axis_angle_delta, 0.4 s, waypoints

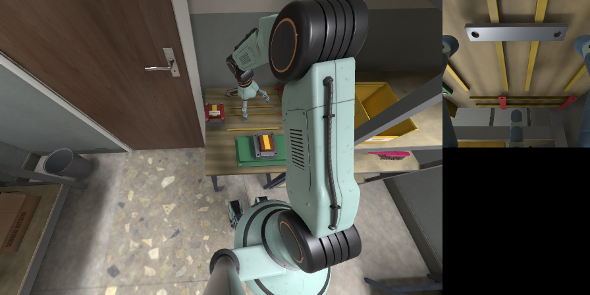R 522 -21 903, -3 -36 -93, 82 -54 18, 139, tips 0 -77 147, 67 39 147, -67 39 147. Base. Camera 33 202 1492, 42 -6 -91, -13 -99 0

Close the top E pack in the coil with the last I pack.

position: 0.1 0.0 -2.1; rotation: -0.12 -0.66 0.74 0.7; gripper: 13.9; thumb: 0.0 0.0 0.0; index: 0.0 0.0 0.0; middle: 0.0 0.0 0.0
base: -0.1 0.0 0.0
